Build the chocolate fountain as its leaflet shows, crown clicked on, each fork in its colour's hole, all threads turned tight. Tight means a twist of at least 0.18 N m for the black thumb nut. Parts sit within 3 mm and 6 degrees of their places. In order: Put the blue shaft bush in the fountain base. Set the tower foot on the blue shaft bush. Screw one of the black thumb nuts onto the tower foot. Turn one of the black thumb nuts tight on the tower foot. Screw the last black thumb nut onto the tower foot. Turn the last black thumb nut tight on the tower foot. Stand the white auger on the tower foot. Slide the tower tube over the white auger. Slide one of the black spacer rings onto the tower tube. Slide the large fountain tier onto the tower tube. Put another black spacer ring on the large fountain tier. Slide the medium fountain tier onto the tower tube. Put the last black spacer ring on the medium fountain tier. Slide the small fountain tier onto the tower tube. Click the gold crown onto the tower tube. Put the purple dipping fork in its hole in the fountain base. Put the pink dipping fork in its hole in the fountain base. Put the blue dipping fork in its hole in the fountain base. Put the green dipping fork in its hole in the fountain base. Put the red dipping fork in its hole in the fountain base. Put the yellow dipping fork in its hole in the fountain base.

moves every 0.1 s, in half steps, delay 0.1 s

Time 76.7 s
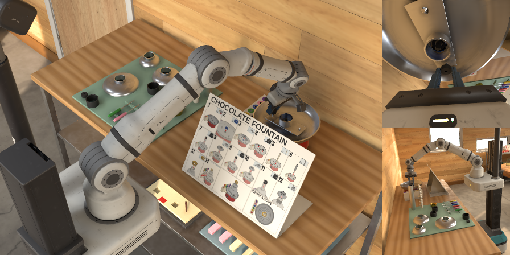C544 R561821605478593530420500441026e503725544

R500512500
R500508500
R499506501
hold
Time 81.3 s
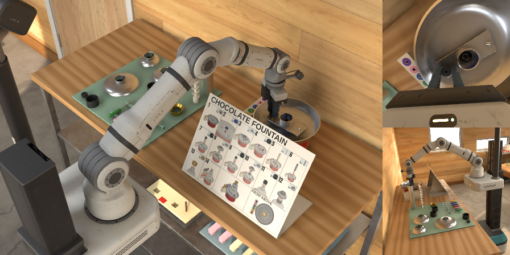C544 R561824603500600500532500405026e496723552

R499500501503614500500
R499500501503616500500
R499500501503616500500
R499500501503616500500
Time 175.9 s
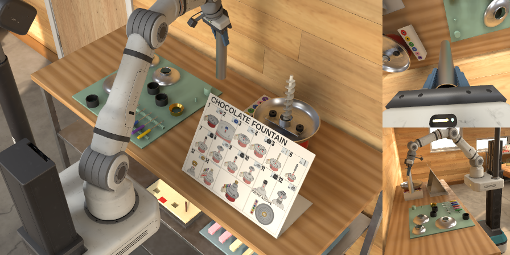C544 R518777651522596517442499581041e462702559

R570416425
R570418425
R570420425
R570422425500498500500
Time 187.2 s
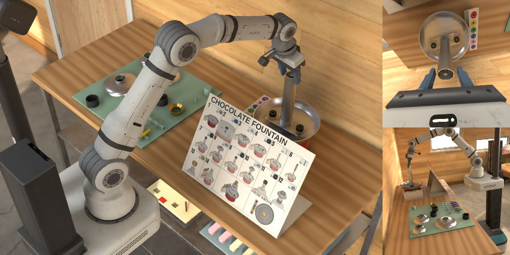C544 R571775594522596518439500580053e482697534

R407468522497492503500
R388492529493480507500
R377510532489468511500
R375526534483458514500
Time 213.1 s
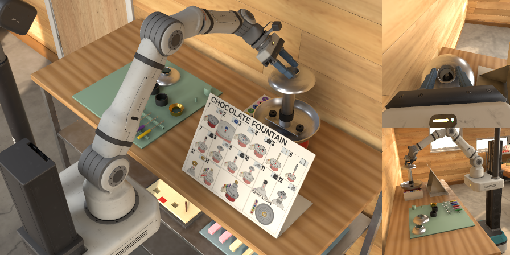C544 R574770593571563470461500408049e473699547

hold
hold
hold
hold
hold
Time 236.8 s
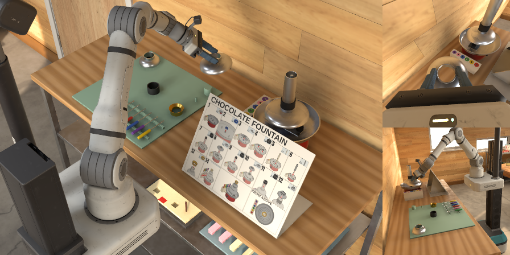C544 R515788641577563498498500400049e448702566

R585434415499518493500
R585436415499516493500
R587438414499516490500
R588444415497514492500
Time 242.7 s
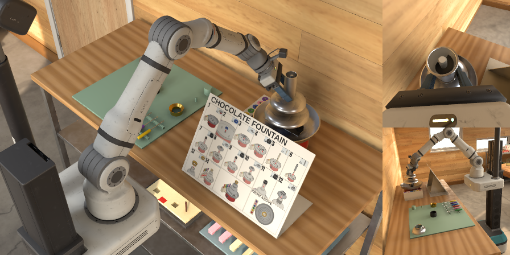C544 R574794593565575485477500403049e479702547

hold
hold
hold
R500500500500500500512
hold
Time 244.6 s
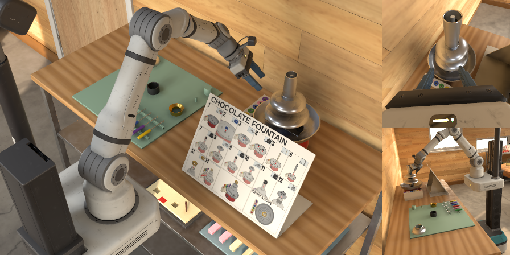C544 R547791606565575485477500403061e464697551

R399538566501502501500
R399538566
R398538568
R397540566500500500500
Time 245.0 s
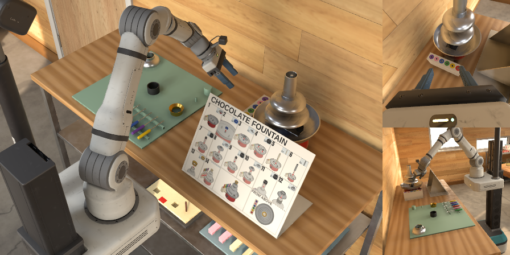C544 R524799621565575484477500403065e456701561

R399540566
R399540566
R398540568500502500500
R397538566
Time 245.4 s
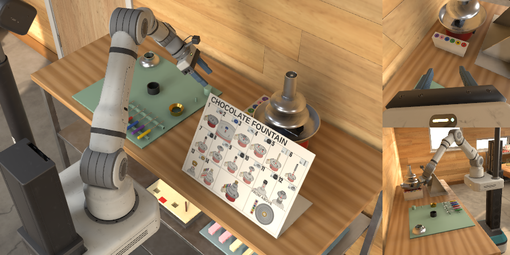C544 R502807635565574484476500403065e446708572

R399540566
R401540565
R401542565
R401544565
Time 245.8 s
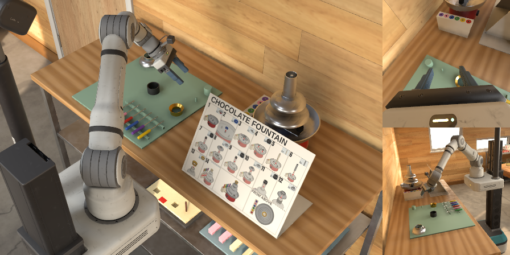C544 R479816650565574483475500403065e435720583

R402548563
R409550559
R428548546
R449542534
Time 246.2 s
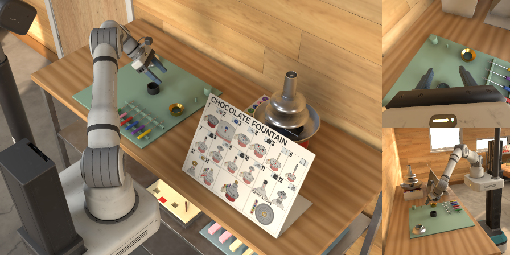C544 R458827663565574483475500403065e424738592

R472530520
R487518510
R496508504
hold
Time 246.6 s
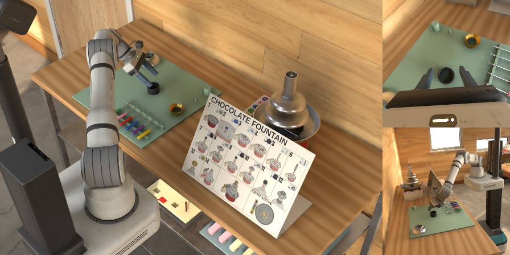C544 R450833668565574483475500403065e420748595

hold
hold
hold
R501504499500502500500
R503512500
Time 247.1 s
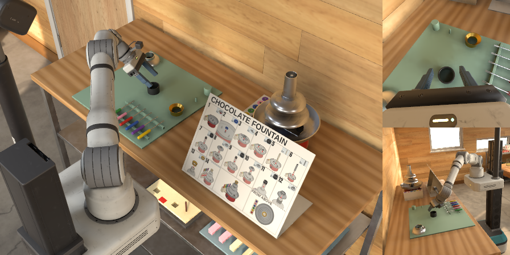C544 R450834668565574484475500403065e420749595

R503526500
R501534501
R500538500
R500536500
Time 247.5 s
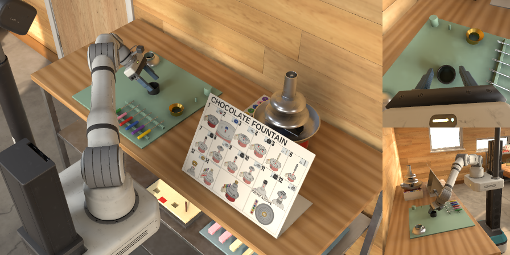C544 R451840668565574483475500403065e420753596

R500526500
R500514500
R500506500
hold
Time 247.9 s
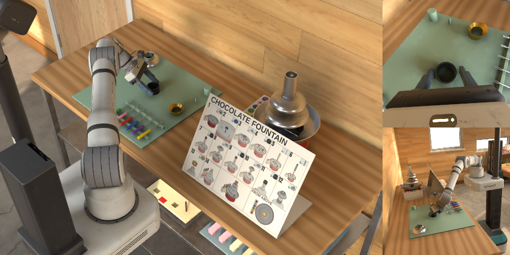C544 R451845668565574483475500403065e420757597

hold
R500498500500500500478
hold
hold
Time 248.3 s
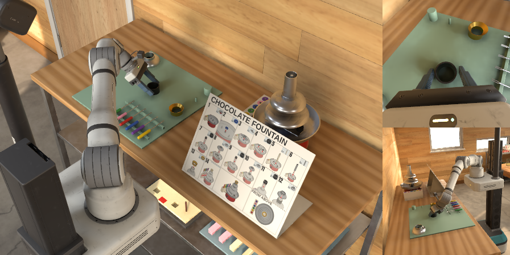C544 R451845669565574483475500403058e420757597

hold
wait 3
R499500499500500500490
hold
R500500500
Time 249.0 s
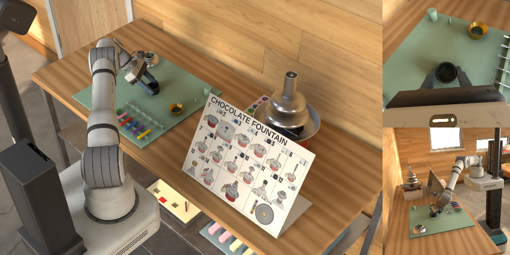C544 R451845668565574483475500403049e420757597

hold
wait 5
R500492500
R501482499
R506466494
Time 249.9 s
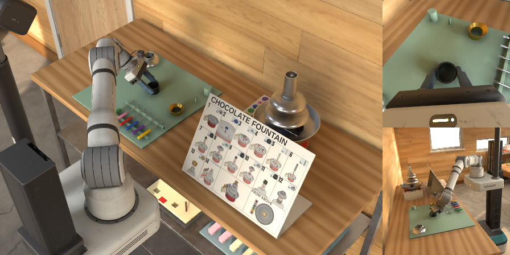C544 R451845669565574483475500403049e420757597

R517450489
R535436476
R557428463
R575426451500500497500
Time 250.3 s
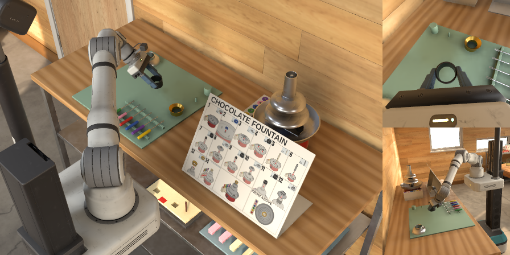C544 R456833665565574483475500403049e422746595

R586428442499500493500
R594430438497500492500
R595432437497500492500
R596432435497500492500
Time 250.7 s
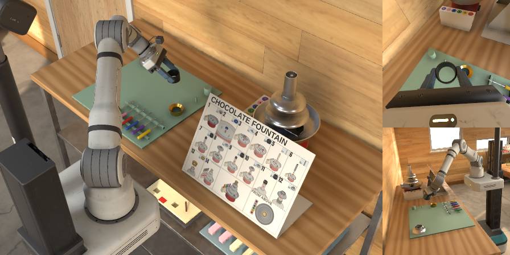C544 R473819654568572483475500403049e431726586

R598434437497500492500
R598436437497500492500
R596436438497500492500
R595434437497500492500
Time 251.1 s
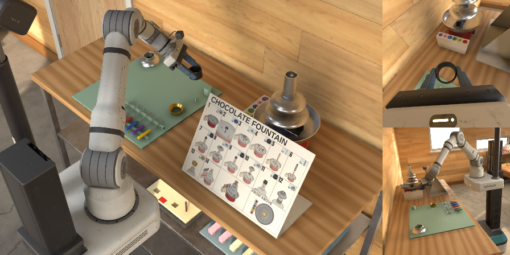C544 R497803639572567482476500403049e441711576

R596434435496500490500
R598436437497500489500
R598438437499500490500
R596436435497500492500
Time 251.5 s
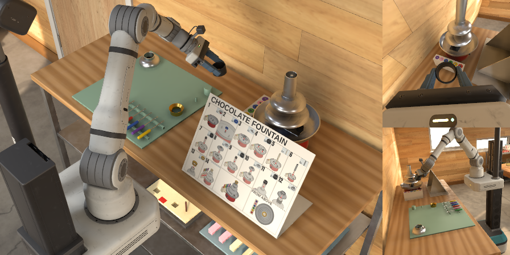C544 R519789625577561481476500403049e449701564

R596436435497498492500
R599438435497498492500
R599440435499500493500
R599446435500500494500
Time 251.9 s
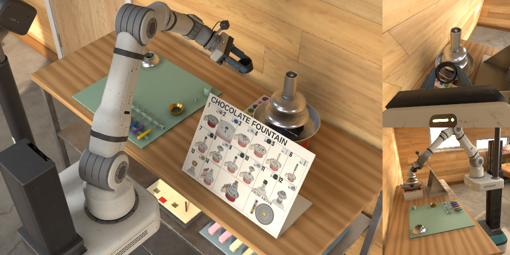C544 R541775611580557481477500403049e456695553

R599452435499500496500
R596462441
R586474448
R567490462
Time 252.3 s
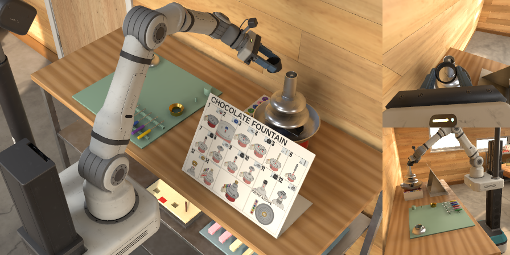C544 R562766598581555481477500403049e463692544

R544500476
R523506489
R510506496
hold
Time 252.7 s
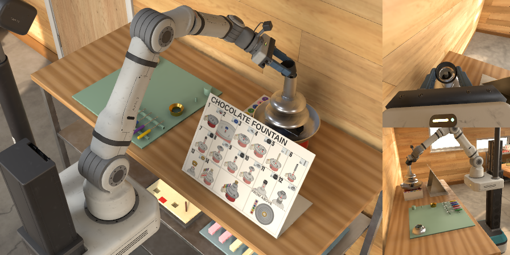C544 R571766593581555481477500403049e467693542

hold
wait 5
R500502500
R503506500
R503510500
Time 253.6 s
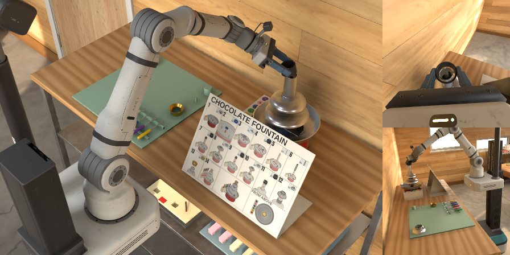C544 R571767593581555481477500403049e468693542

R503510500
R504506499
R507504499
R508502497
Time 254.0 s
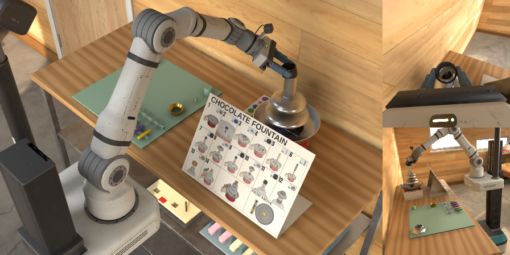C544 R572769593581555481477500403049e469694543

R510502496500500503500
R508504497503500514500
R506508497507500524500
R504510499507500527500
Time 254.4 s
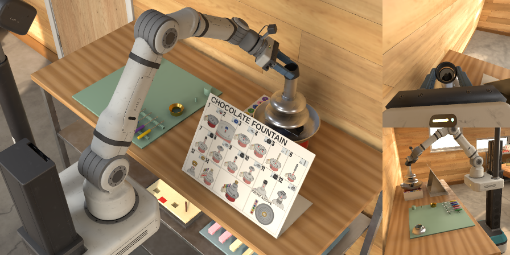C544 R574769593579559481477500403049e470694543

R500510500506500523500
R499512501504500518500
R499510501504500513500
R499506499501500507500
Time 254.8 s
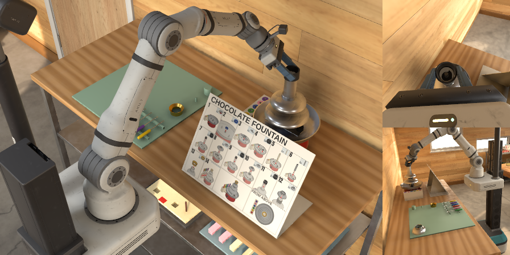C544 R574772593567572484477500403049e473695542

R499500499
hold
hold
R500508500
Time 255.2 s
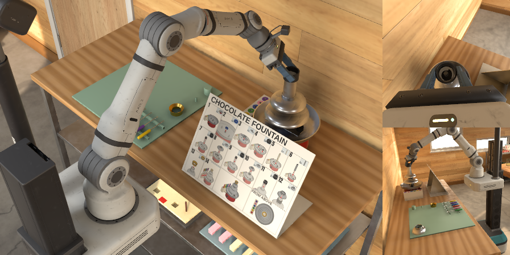C544 R574773593565574484477500403049e473696542

R500522500
R500542500
R500556500
R500558500
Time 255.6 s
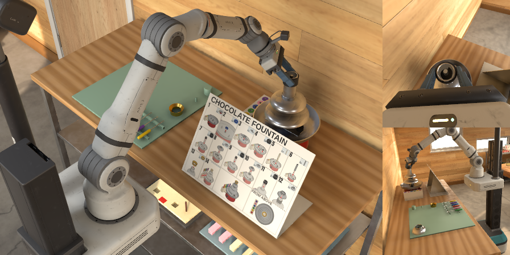C544 R574779593565574484477500403049e474697543

R499548499
R499536499
R500522500
R500512500
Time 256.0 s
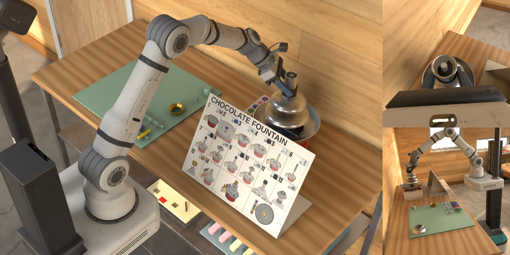C544 R574788593565574484477500403049e477700545

R500506500
hold
hold
R500500500
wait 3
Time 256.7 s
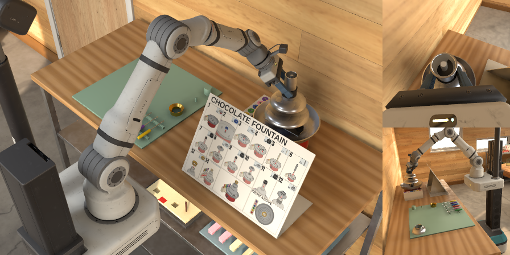C544 R574790593565574484477500403049e477700546

R500500500500500500512
hold
hold
hold
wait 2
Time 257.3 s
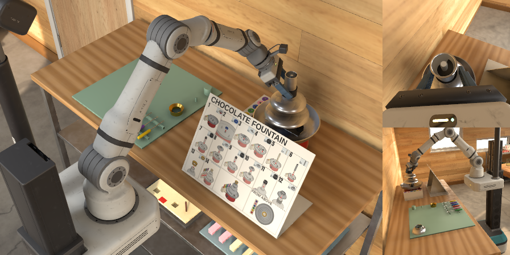C544 R574790593565574484477500403061e477700546

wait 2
R494494500
R484488504
R467476513
R452470522
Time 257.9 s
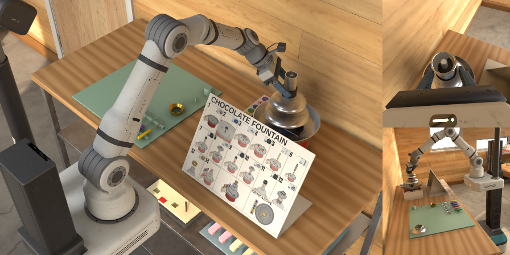C544 R572788594565574484477500403061e476700545

R435474539501498501500
R422488561501494501500
R414506578500488500500
R409520590500480500500
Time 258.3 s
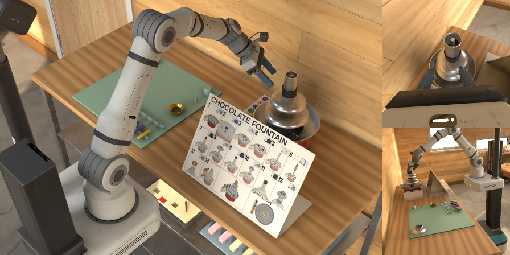C544 R556784604565575487480500402061e468696547

R411528597500470500500
R411532597500464500505
R411532597500460500500
R412532599500460500500
